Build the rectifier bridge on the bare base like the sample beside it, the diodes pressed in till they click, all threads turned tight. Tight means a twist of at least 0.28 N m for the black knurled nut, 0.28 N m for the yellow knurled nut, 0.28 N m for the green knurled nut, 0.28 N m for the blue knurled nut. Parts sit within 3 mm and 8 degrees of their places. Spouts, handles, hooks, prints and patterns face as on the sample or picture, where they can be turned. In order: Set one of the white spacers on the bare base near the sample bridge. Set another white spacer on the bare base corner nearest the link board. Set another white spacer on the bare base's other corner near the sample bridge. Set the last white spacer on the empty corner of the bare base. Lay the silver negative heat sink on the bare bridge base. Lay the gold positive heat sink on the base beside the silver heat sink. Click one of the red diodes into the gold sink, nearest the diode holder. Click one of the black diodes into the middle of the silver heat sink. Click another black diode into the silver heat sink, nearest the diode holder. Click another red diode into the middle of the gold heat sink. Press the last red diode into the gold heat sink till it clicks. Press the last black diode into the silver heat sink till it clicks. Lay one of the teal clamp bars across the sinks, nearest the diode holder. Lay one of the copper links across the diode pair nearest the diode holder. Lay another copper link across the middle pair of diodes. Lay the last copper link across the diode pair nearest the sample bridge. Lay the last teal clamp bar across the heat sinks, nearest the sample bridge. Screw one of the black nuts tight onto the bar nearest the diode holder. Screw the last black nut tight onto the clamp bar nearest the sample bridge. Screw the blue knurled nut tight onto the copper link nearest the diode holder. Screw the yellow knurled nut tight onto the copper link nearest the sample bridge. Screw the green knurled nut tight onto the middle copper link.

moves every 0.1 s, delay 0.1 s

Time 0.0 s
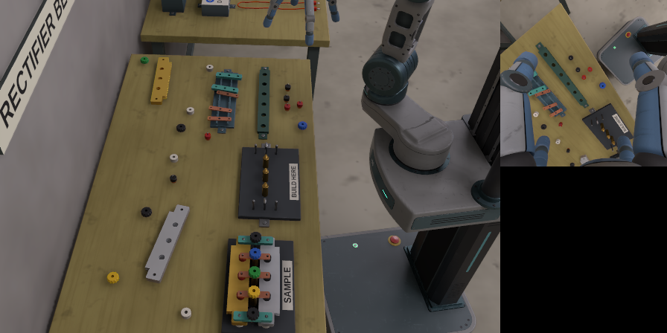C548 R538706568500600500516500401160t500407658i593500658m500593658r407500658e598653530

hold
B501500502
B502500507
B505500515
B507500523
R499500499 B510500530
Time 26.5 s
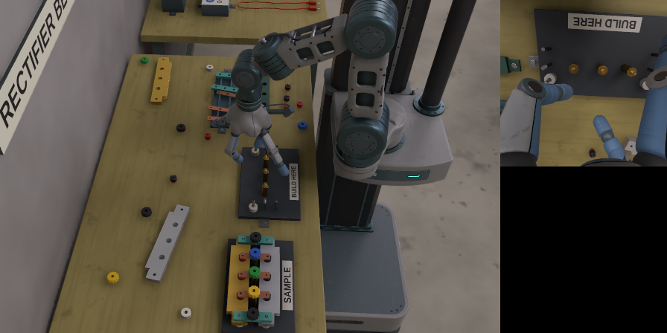C548 R501756489500600501429501429049t500466657i624500639m500534657r377500639e561653478

R485500456499505500500r499500499
R485500455499505500500
R486500455500505500500
R486500456500505501500
R485500456499506501500
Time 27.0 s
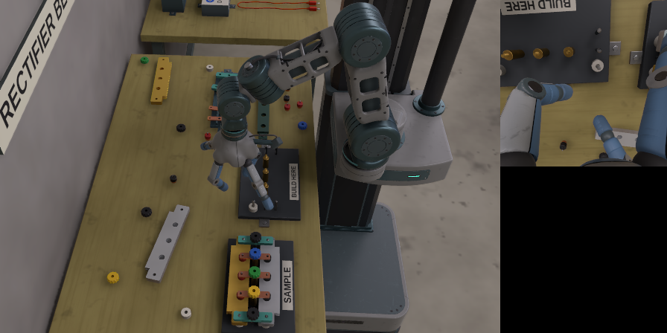C548 R494756465501600501422501437049t500466657i624500638m500534657r376500638e555655472

R485500456499506500500
R485500455499505500500
R485500455499505501500
R485500456499505501500
R486500456499505500500
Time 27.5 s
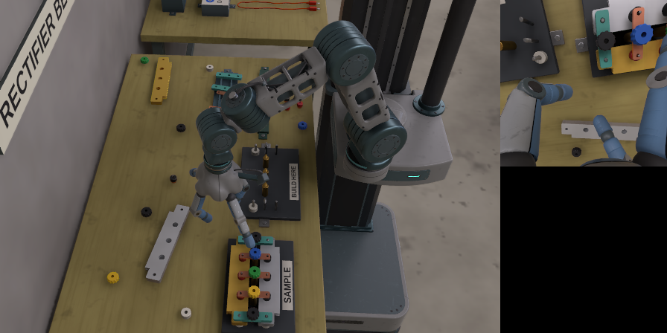C548 R485756441500600501416501446049t500466657i624500638m500534657r376500638e545661463

R485501456499505500500
R485502456500506501500
R485506456500506501500
R485511456499505501500
R485518456499505500500
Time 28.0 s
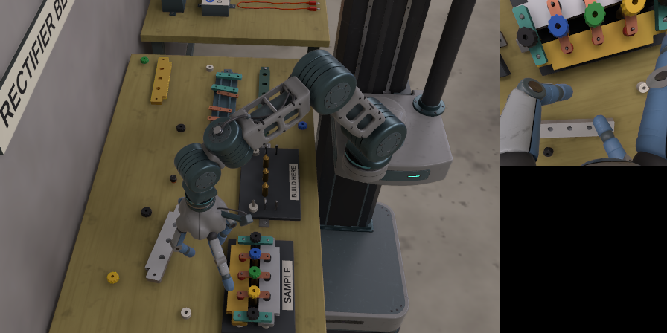C548 R478758417500600501411501455049t500466657i624500638m500534657r376500638e535671450

R485524456499505500500
R486524458499505501500
R487521463499505501500
R490515473499504501500
R493510483
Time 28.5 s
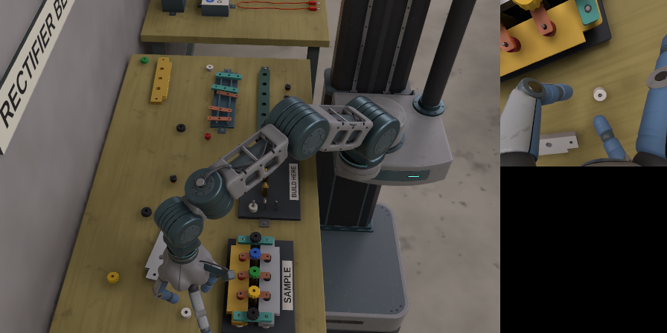C548 R471769395501600501407501464049t500466657i624500638m500534657r376500638e524690439

R496504492
R499501498499500500500
hold
hold
R500507499t500505500m500495500
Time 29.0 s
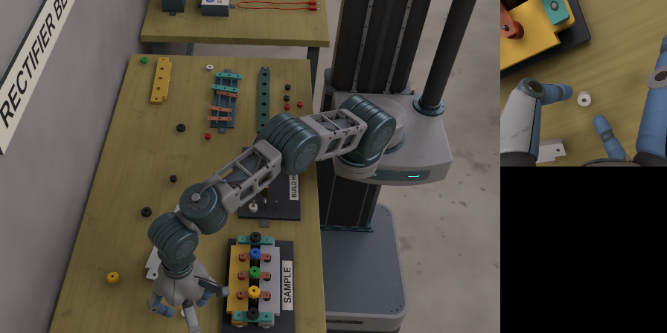C548 R469771392500600500406500465049t500466657i624500638m500534657r376500638e523692438

R501514499
R501514499t500505500m500495500
R500509500t500505500m500495500
R500504500t500505500m500495500
Rt500505500m500495500
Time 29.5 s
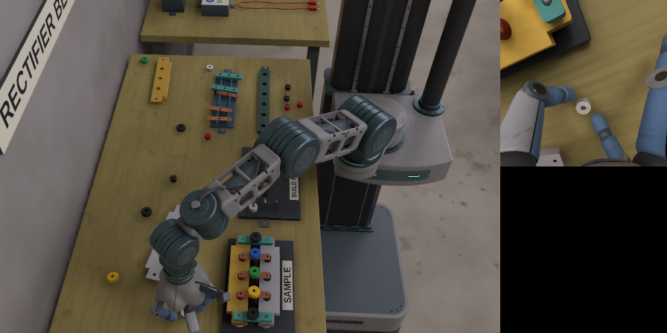C548 R470776391500600500406500465036t500473657i624500638m500528657r376500638e522695437

Rt500505500m500495500
Rt500505500m500495500
Rt500505500m500495500
Rt500505500m500495500
Rt500505500m500495500
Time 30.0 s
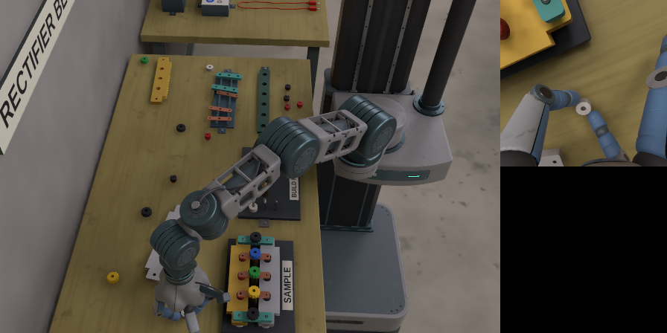C548 R470776391500600500406500465021t500481657i624500638m500521657r376500638e523694437

Rt500501499m500498499
Rt500504497i499500501m500493496r501500501
Rt500507495i495500504m500487493r504500504
R500496500t500509495i493500506m500485492r507500506
R501490501i493500506r507500506
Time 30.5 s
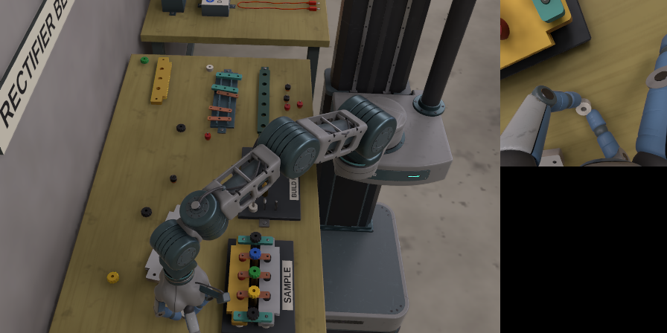C548 R470776391500600500406500465017t500483656i621500641m500519657r378500640e523694437

R504483506500499501500i493500505m500486493r507500506
R508478512500498500500i493500505r507500505
R516472521500495500500i493500505r506500504
R521469530500493500500t500508497i493500505r505500504
R526471535500492500500i493500505r507500504
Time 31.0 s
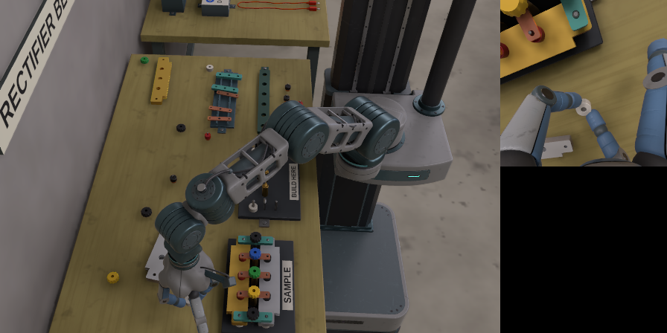C548 R474765398499600499408499460017t500483656i611500649m500519657r389500649e531679443

R528476538501492500500i493500504r506500504
R529484539501492499500
R529491539501492499500i498500501r504500502e532476521
R529497540501492499500i497500501r501500501
R529499539501492499500
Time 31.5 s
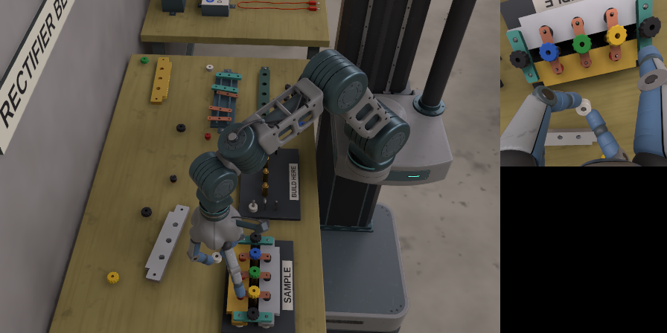C548 R489756419499600499415499447017t500483657i603500653m500519657r396500653e548663456

R528500539501492500500i496500502r501500500
R528500540501492500500i496500502r497500498
R529500539501492499500
R529501539501492499500r501500500
R528504539501492499500
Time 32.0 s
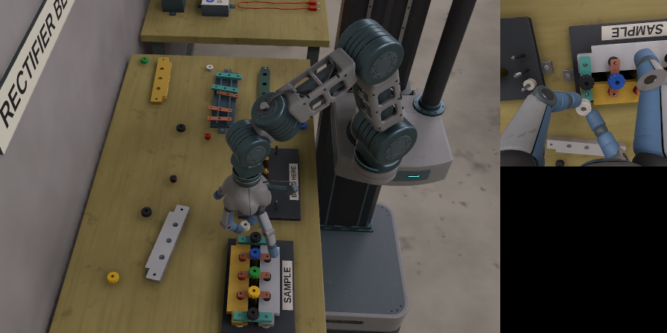C548 R505756440499600499424499435017t500483657i598500656m500519657r394500652e564655467

R528506539501492500500
R526510537501492500500r504500502
R524514533501493499500r505500502
R518513524501494499500
R511509516e507500499
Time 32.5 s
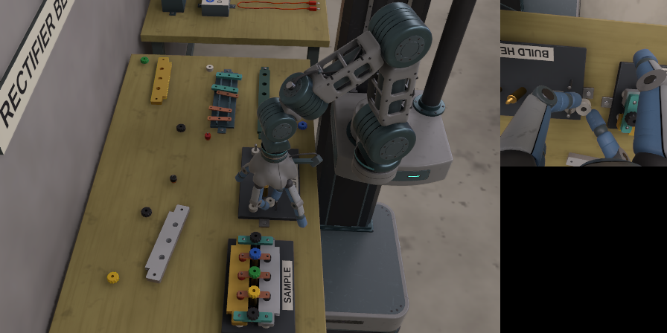C548 R519761459500600499434499424017t500483657i598500656m500519657r400500655e576653473

R505504508500499500500
R502501502
hold
hold
R501502500
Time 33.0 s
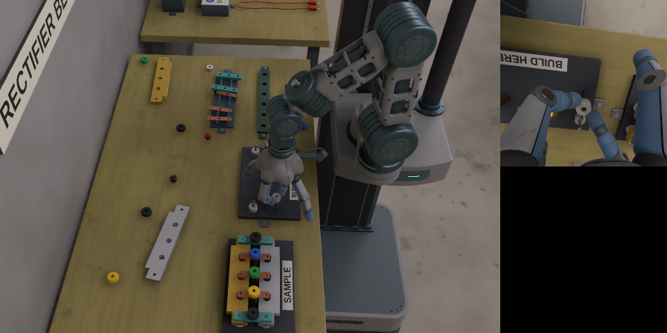C548 R521763462500600499436499423017t500483657i598500656m500519657r402500655e577653472

R501504500
R500504500
R500504500
R500504500
R500505500e497502496
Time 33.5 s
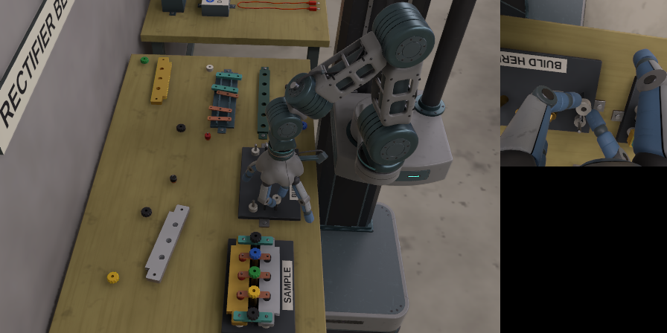C548 R521765462500600499436499423017t500483657i598500656m500519657r402500655e575653472

R500509500e495503495
R501513500e492503496
R500514500
R500513500
R500510500
